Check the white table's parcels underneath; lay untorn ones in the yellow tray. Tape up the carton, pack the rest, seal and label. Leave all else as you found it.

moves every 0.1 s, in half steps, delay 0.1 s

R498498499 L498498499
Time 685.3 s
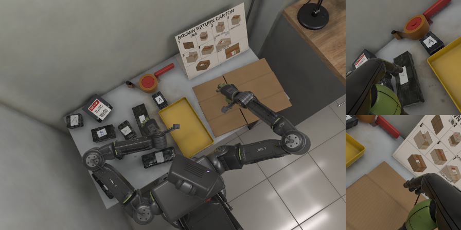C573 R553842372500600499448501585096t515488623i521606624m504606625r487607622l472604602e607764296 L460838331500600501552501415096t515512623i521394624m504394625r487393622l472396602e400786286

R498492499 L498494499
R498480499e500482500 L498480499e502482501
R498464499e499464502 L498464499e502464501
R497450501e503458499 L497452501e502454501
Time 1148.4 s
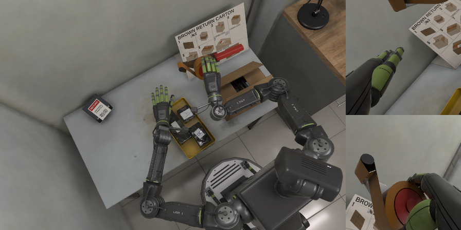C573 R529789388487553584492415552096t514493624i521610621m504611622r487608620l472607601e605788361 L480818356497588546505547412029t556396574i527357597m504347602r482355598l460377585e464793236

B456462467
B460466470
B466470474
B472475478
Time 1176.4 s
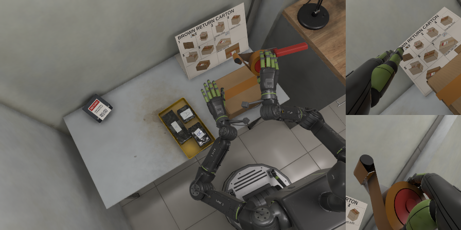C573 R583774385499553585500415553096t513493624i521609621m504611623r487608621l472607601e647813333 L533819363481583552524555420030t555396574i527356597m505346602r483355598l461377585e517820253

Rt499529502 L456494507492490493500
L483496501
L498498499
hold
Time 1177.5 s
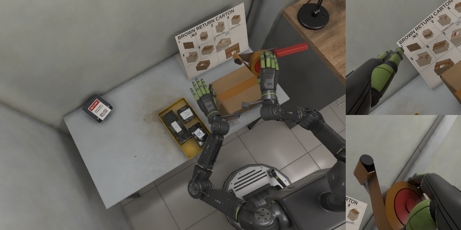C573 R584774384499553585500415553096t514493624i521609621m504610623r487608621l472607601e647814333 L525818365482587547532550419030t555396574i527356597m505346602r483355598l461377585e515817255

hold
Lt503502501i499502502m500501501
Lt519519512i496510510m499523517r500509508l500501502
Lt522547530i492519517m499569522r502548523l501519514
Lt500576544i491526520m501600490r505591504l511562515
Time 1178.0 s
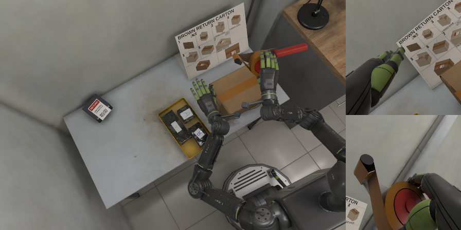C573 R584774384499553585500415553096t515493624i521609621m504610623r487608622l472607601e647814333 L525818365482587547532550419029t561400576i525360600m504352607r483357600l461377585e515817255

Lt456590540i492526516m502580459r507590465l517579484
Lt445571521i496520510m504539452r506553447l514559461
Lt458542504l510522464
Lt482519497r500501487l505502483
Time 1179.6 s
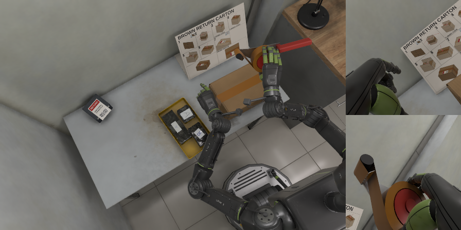C573 R584764385499553585500415553096t515493624i521609621m504610623r487608622l472607601e647804333 L525809365482587547532550419073t515513623i515394623m506456575r490460566l479461560e515807255

L503494499
R502494497
B503504502
B509510505
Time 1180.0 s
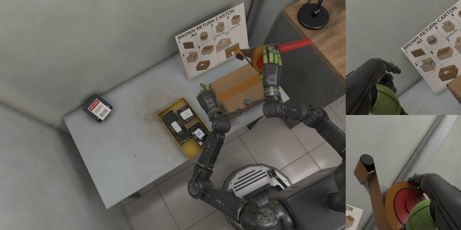C573 R584764384499553585500415553096t515493624i521609621m504610623r487608622l472607601e647803333 L525808365482587547532550419073t515513623i515394623m506456575r490460566l479461560e515807255

B515517509
B521523512
B526530516
B531535519
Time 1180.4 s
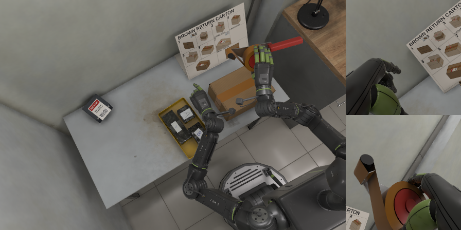C573 R572764386497553585499415553096t515493624i521609621m504610623r487608622l472607601e636803336 L514808365481587546533550420073t515513623i515394623m506456575r490460566l479461560e506807255

B535540521
B539544523
B542548525
B543550526
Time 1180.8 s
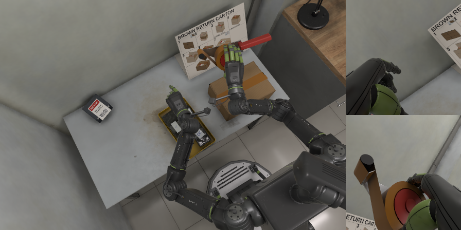C573 R540764388492553584495415553096t515493624i521609621m504610623r487608622l472607601e607803342 L483808364478587545538550422073t515513623i515394623m506456575r490460566l479461560e483807253

B544551527
L501496494 B545552527
B545552527
B543550526
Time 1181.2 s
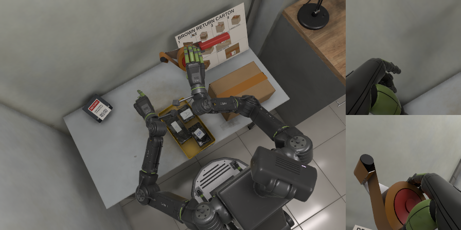C573 R499764388485553583491415552096t515493624i521609621m504610623r487608622l472607601e570803348 L444808359475587543545550426073t515513623i515394623m506456575r490460566l479461560e453807249

Ri499488503r501493502 B541547525
B538544523
B534539521
B530534518
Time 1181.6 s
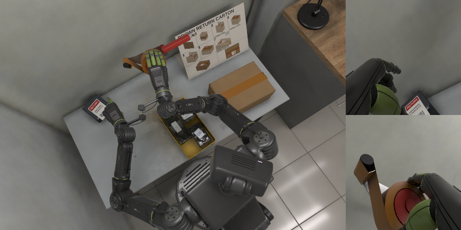C573 R460764384479553582487415552096t515493624i521609621m504610623r487608622l472607601e535803350 L408809351472587541550550429073t515513623i515394623m506456575r490460566l479461560e426807242

B526529515
B520523512
B514516509
B508509505
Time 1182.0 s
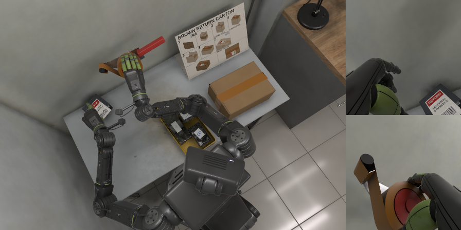C573 R436764381475553581484415551096t515493624i521609621m504610623r487608622l472607601e513803350 L386809345470587540554550432073t515513623i515394623m506456575r490460566l479461560e409807237

hold
hold
hold
hold
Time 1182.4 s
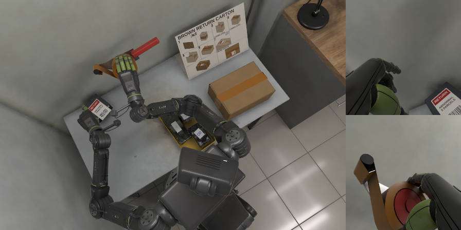C573 R433764380474553581484415551096t515493624i521609621m504610623r487608622l472607601e509804350 L383808344469587539554550432073t515513623i515394623m506456575r490460566l479461560e406807236

hold
hold
hold
hold
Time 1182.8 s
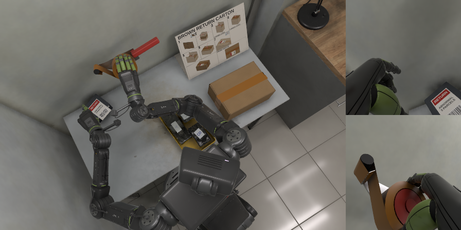C573 R432764380474553581484415551096t515493624i521609621m504610623r487608622l472607601e508803350 L382809344469587539554550432073t515513623i515394623m506456575r490460566l479461560e406807236

R505498499500500500500
R507516504494500499500
R511538509486500496500
R516566516476500493500
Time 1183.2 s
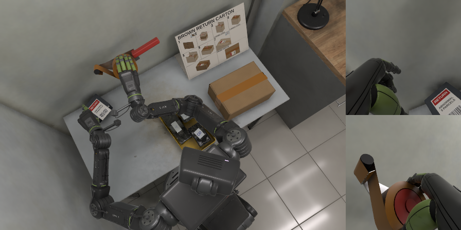C573 R433766380474555579484416553096t515493624i521609621m504610623r487608622l472607601e509804350 L383808344469587539554550432073t515513623i515394623m506456575r490460566l479461560e406807236

R522590522468502488500
R524602526463502488500e528534491
R524606526462500489500t498530502i499489503m501489501e532530493
R524606526462500489500e530530492
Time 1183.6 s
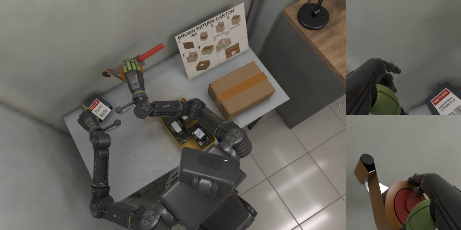C573 R437786385480573565478432570096t515493624i521609621m504610623r487608622l472607601e514811348 L382808344469587539554550432073t515513623i515394623m506456575r490460566l479461560e406807236

R524606526463502488500e527528490
R523606528463502488500e524524491
R521606527463500488500e527512505
R521606527462500489500e529504515
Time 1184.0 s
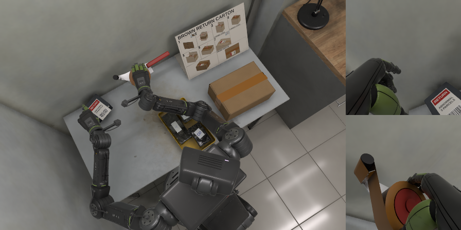C573 R442811390488591541474457587096t515494624i521609621m504611622r487608622l472607601e520818346 L383808344469587539554550432073t515513623i515394623m506456575r490460566l479461560e406807236

R523606528462502489500e521504508
R523604528465502489500e512504500
R517600526468500491500e504502498
R510588527476500493500e497500498
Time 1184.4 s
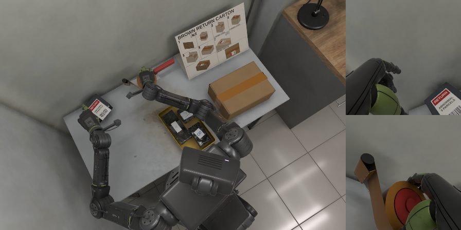C573 R447836395497599513472487595096t515494624i521610621m504611622r487608621l472607601e525819347 L383808344469587539554550432073t515513623i515394623m506456575r490460566l479461560e406807236

R502574524487500495500e492498498
R495556520
R492544514500500500500
R495534509
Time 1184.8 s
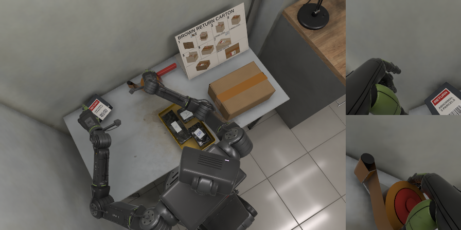C573 R448854400501600500472500596096t515494624i521610620m504611622r487608621l472607601e524819346 L383808344469587539554550432073t515513623i515394623m506456575r490460566l479461560e406807236

R498526503
R500516500
R501508498
R501500498
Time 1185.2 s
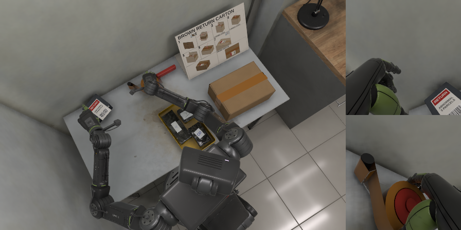C573 R447862402501600500472500596096t515494624i521610620m504611622r487608621l472607601e523820345 L383808344469587539554550432073t515513623i515394623m506456575r490460566l479461560e406807236

hold
hold
R503500499t498516502i500493502m500493501r501495501
Rt500501500i500499500m500499500r500499500
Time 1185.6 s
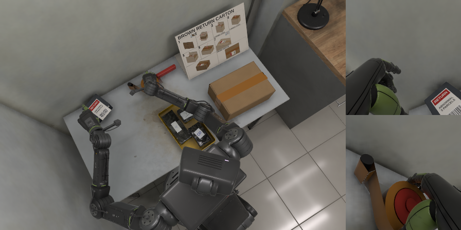C573 R447862402501600500472500596096t515494624i521610620m504611622r487609621l472607601e523820345 L383808344469587539554550432073t515513623i515394623m506456575r490460566l479461560e406807236

Rt500498500i500502499m500502499r500502499l500502499
Rt500497500i500504498m500504498r500504498l500504497
Rt500493498i500509494m500507495r500505497l500506495
Rt500486493i500509494m500507495r500505497l500504497
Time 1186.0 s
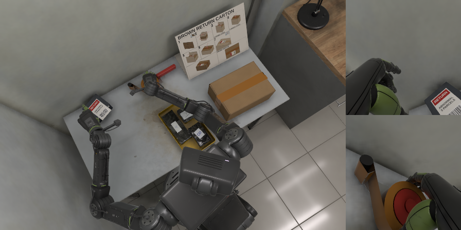C573 R447862402501600500472500596096t515489623i521613619m504614621r487612620l472608600e523820345 L383808344469587539554550432073t515513623i515394623m506456575r490460566l479461560e406807236

Rt500486492i500505498m500501499r500503498l499504497
R501498498t500494496i500498502m501496503
Rt501501500i500494505
Ri500494504r500499500l500501499
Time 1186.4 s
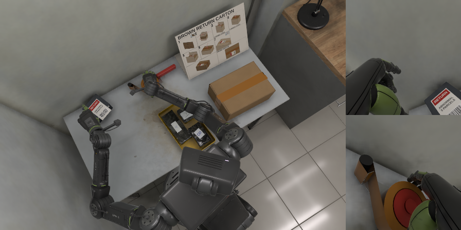C573 R447863402501600500472500596096t515477617i521618616m504616619r487615617l472611597e523820345 L383808344469587539554550432073t515513623i515394623m506456575r490460566l479461560e406807236

Rm500499501
hold
R501494498t499500500
R503484499
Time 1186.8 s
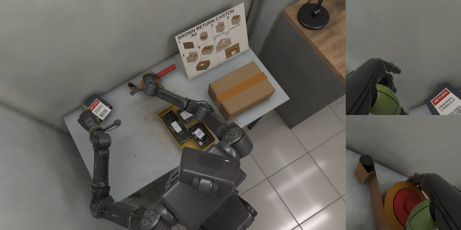C573 R447862402501600500472500596096t516480618i521613619m504614621r487614617l473610598e523820345 L383808344469587539554550432073t515513623i515394623m506456575r490460566l479461560e406807236

R503470499
R504456498
R505444491
R509432485
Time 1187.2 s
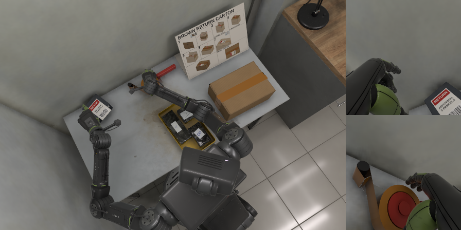C573 R447855401500600500472500596096t515480618i521613619m504614621r487614617l473610598e523819346 L383808344469587539554550432073t515513623i515394623m506456575r490460566l479461560e406807236

R511434481
R511448481
R511466486
R506484494
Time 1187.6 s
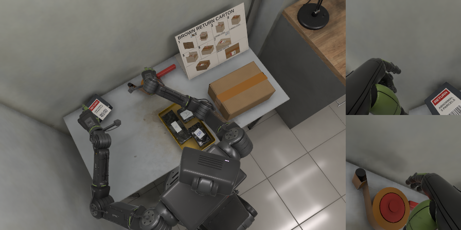C573 R449843398500600501472499596096t515480618i521613619m504614621r487614617l473610598e524818347 L383808344469587539554550432073t515513623i515394623m506456575r490460566l479461560e406807236

hold
R501498498
hold
hold
hold
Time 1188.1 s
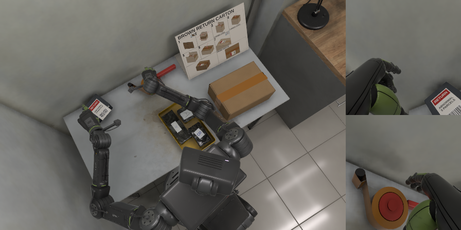C573 R449842397501600500472500596096t515480618i521613619m504614621r487614617l473610598e524818347 L383808344469587539554550432073t515513623i515394623m506456575r490460566l479461560e406807236

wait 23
R496482491510500503500 L507508500504496505500t500489501i500517502
R490462482519500507500e504504500 L515522502508492510500t500488501i500519502
R483442474533500510500e505506499 L527538505512486514500t500486501i500516501
R478424466546500513500 L535550507516482521500t500488500i500512500
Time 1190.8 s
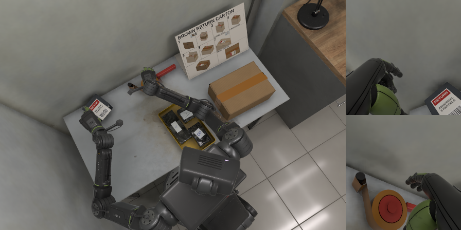C573 R448839396498600507472492596096t515480618i521613619m504614621r487614617l473610598e525819347 L384811344465584541554554436057t515504624i515408625m506456575r490460566l479461560e408810236

R475414460551498516500 L538556506518478525500t500487500i500512500
R472412460554498515500 L538560506521478524500t500488500i500512500
R471414459555498516500 L537560508522478525500t500488500i500512500e570552516
R471414459555498516500 L539560509521476527500t500490500i500505500e567542521
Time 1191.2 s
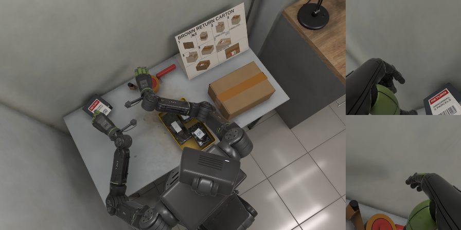C573 R442821390487589543474455585096t515480618i521613619m504614621r487614617l473610598e525820346 L390823346446572544553570452034t515489624i515423625m506456575r490460566l479461560e421823238

R471416462554500515500 L537558508520478526500t500491500i500505500
R474422466549500515500 L534554509518480525500t501500500i500504500
R479440473538498511500e485486505 L526540506515484518500t501490498i502516497m500500498r500500498l500499498
R487460483525498508500e490488508 L519526504509488512500t500498500i500503500m500500499r500500499l501500500
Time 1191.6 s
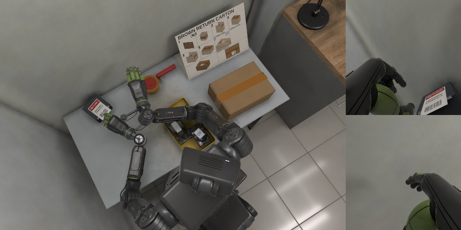C573 R435802383477563574481423560096t515480618i521613619m504614621r487614617l473610598e521819345 L397836348427553543545585472020t515479624i515431626m506456575r490460566l479461560e435831243

R495478492514500504500 L509510501505494508500t500485497i501511496m500500498r500500498l500500499
Lt499500501i498492501m500500501r500500501l500500501
Li499493501
L501498498
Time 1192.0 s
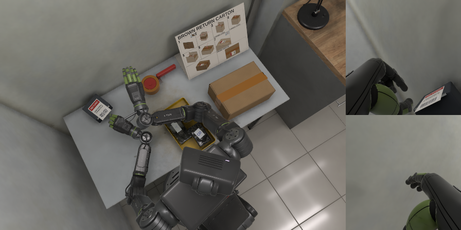C573 R433796381474553581484415550096t515480618i521613619m504614621r487614617l473610598e520818346 L400839349422547541541589478006t515469623i516440623m506456573r490460565l479461559e439832246

R501498498 L501498498
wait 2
R499498497 L499496497
hold
L499498497
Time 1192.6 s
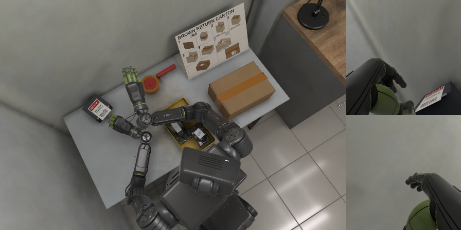C573 R433796381474553581484415550096t515480618i521613619m504614621r487614617l473610598e520818346 L400839349422547541541588478015t515474624i515432625m506456574r490460566l478461560e439832246

hold
hold
L499510502
L494522506
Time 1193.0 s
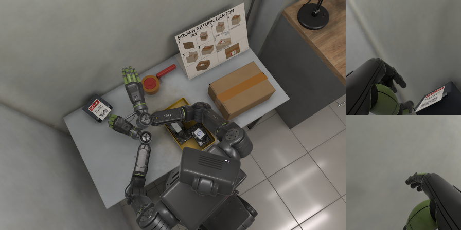C573 R433796381474553581484415550096t515480618i521613619m504614621r487614617l473610598e520818346 L399839348422547541541588478015t515474624i515432625m506456574r490460566l478461560e439832246

L489532510
L487538511
L487540511
L487534511
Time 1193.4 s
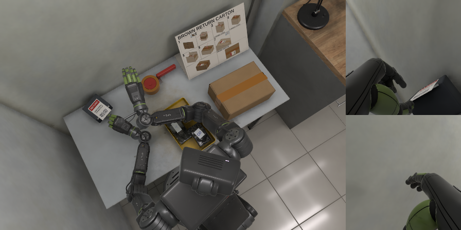C573 R433796381474553581484415550096t515480618i521613619m504614621r487614617l473610598e520818346 L396847351422547541541588478015t515474624i515432625m506456574r490460566l478461560e440832249

L483520513
L479504516
L479500516
L479498516
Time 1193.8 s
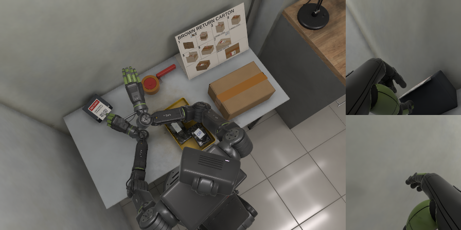C573 R433796381474553581484415550096t515480618i521613619m504614621r487614617l473610598e520818346 L392851354422547541541589478015t515474624i515432625m506456574r490460566l478461560e440830254

L483498513
L487496511
hold
hold
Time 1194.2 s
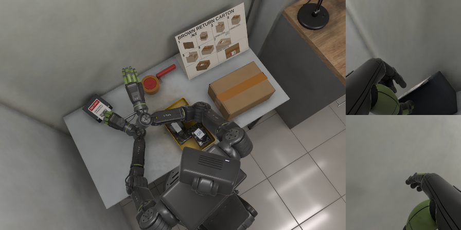C573 R433796381474553581484415550096t515480618i521613619m504614621r487614617l473610598e520818346 L389852357422547541541588478015t515474624i515432625m506456574r490460566l478461560e440827258

hold
Lt501494500i500504500
hold
Lt500494500i500504500
Lt500495500i500504500
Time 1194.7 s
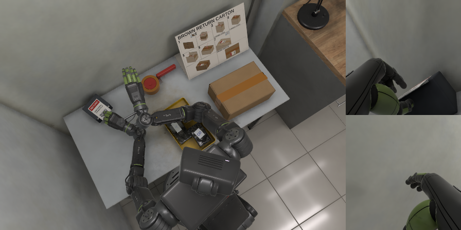C573 R433796381474553581484415550096t515480618i521613619m504614621r487614617l473610598e520818346 L389852357422547541541588478010t515470625i515434625m506456574r490460566l478461560e440827258

Lt500496500i500504500
Lt500495500i500505500
Lt500495500i501505500
Lt500495500i501505500
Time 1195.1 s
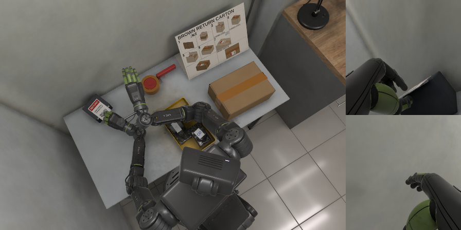C573 R433796381474553581484415550096t515480618i521613619m504614621r487614617l473610598e520818346 L389852357422547541541588478002t515465625i515439625m506456574r490460566l478461560e440827258

Lt500495500i501505500
Lt500495500i500505500
hold
Lt500494498i500505498m500500499r500500499
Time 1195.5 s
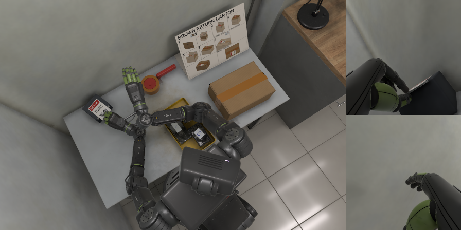C573 R433796381474553581484415550096t515480618i521613619m504614621r487614617l473610598e520818346 L389851357422547541541588478000t515460625i516444626m506456574r490460566l478461560e440827258

Lt501489495i502510495m500500497r500500497l501500497
L498498499t502485494i503514494
Lm500500497r500500497
Lt501488495m500500497r500500497l501500498
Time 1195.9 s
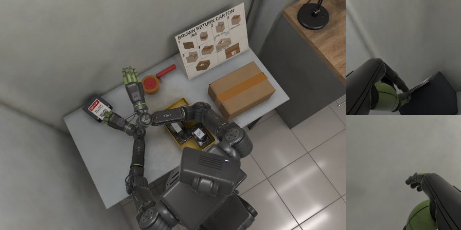C573 R433796381474553581484415550096t515480618i521613619m504614621r487614617l473610598e520818346 L389851357422547541541588478000t515457624i517445625m506456572r490460564l479461557e440827258

Lm500500497l500500498
Lm500500497r500500497l500500498
Lm500500497r500500497l500500498
hold
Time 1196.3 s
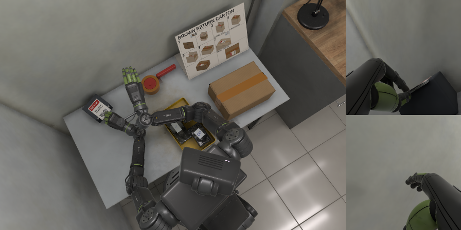C573 R433796381474553581484415550096t515480618i521613619m504614621r487614617l473610598e520818346 L388851357422547541541589478000t516457624i517445625m506456568r491460561l479461555e440827258

Lm500500497r500499497l500499498
hold
Lm500500497r499499498l500499498
hold
hold
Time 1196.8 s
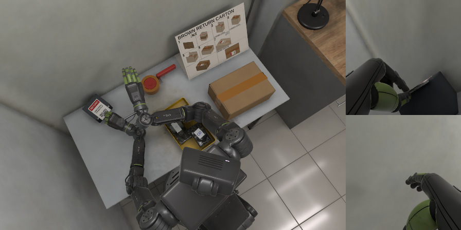C573 R433796381474553581484415550096t515480618i521613619m504614621r487614617l473610598e520818346 L388851357422547541541589478000t516457624i517445625m506456564r490459557l479459552e440827258

L505496496m500499499r500498499l500499499
L511494493
L520492486
L529486478
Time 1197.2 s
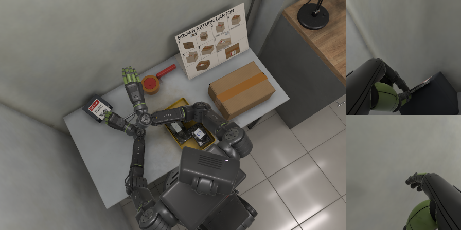C573 R432796381474553581483415551096t515480618i521613619m504614621r487614617l473610598e520818346 L389851357422547541541588478000t516456624i518445626m506455562r490457556l478458551e440827258

L535480472t500490496i501515494
L529474475
L527466479
L528456477t503490496e493506473
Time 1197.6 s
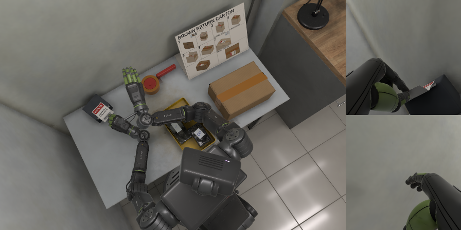C573 R433796380474553581484415550096t515480618i521613619m504614621r487614617l473610598e520818346 L396847352422547541541588478000t514456623i516446625m506455562r490457556l478458551e440831251

L524446470498502499500
L518438462498510496500
L494426448493524491500
L470414436489536487500e414472394
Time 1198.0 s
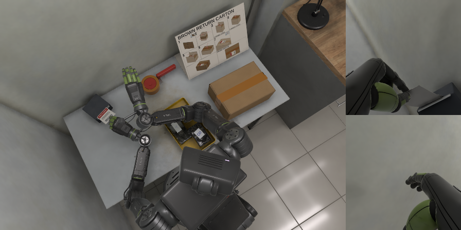C573 R433796381474553581484415551096t515480618i521613619m504614621r487614617l473610598e520817346 L400835345426550545542587474000t515456623i516446625m506455562r490457556l478458551e437832242

L458404429488544486500e391440382
L456404430488548486500e388410383
L465422445491540488500e412408406
L479446464493526491500
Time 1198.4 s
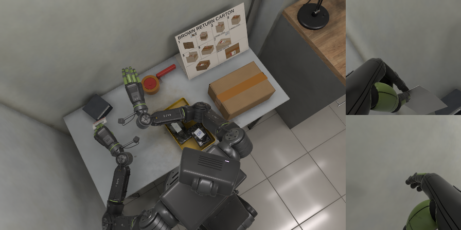C573 R432796380474553581483415550096t515480618i521613619m504614621r487614617l473610598e520817346 L392816330448561560539579453000t515456623i516446625m506455562r490457556l478458551e416821217

L491472483496514495500
hold
hold
hold
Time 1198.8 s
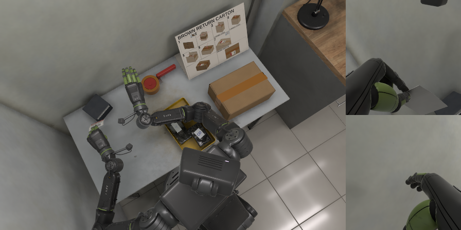C573 R432796381474553581484415550096t515480618i521613619m504614621r487614617l473610598e520817346 L390811327456564563536577447000t515456623i516446625m506455562r490457556l478458551e408810208

Rt501500500i500501500l499503498
Rt517511504i501506498m500503499r500501500
Rt549541501i502514492m500513497r500506498l498503498
Rt561573484i504523483m500525492r498516493l496504496 L503496499
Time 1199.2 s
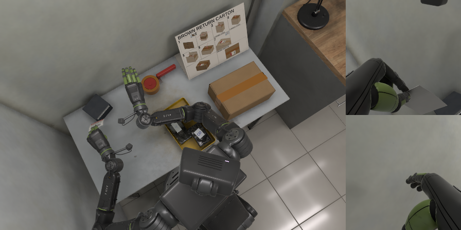C573 R432796380474553581483415550096t525485621i522617618m504616621r487615617l472612597e520817346 L390811327456564563537577447000t515456623i516446625m506455562r490457556l478458551e409810209

Rt539594462i504519485m500530486r497519490l493505495
Rt496587455m500525484r496522484l491509491
Ri502507492l492507492
Rt479525486i501505494r498509491 Li502513495
